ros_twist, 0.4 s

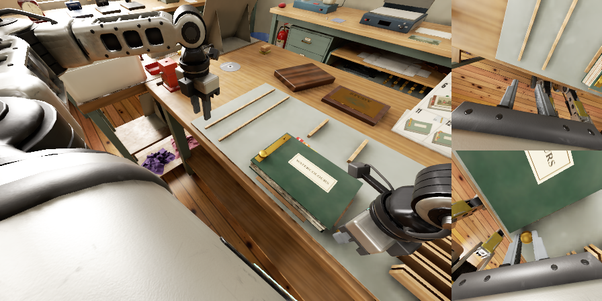R 315 -113 48, 0 1 -100, 90 -44 0, 22. L 360 341 123, 0 0 -100, -7 -100 0, 35. Base. Head 38 52. Camera 99 46 432, 49 38 -79, 62 -79 0

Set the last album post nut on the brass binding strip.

right_twist: {linear: {x: 0.091, y: 0.114, z: 0.115}, angular: {x: 0.00, y: -0.01, z: 0.42}}
right_gripper: {position: 0.000}
left_twist: {linear: {x: 0.000, y: 0.000, z: 0.000}, angular: {x: 0.00, y: 0.00, z: 0.00}}
left_gripper: {position: 0.035}
cmd_vel: {linear: {x: 0.000, y: 0.000}, angular: {z: 0.000}}
head: {pan: 0.00, tilt: 0.00}
